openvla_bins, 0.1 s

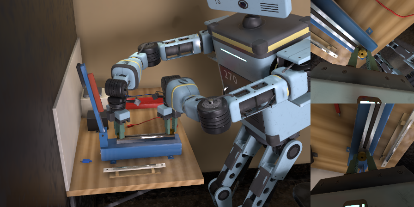R -148 127 1369, 2 90 43, 59 34 -73, 24. L 67 111 1392, 1 90 44, 81 -26 53, 24. Base. Camera 811, -1 -90 -44

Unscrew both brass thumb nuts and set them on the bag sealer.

128 127 128 128 115 123 0 128 127 127 128 116 122 0 128 128 128
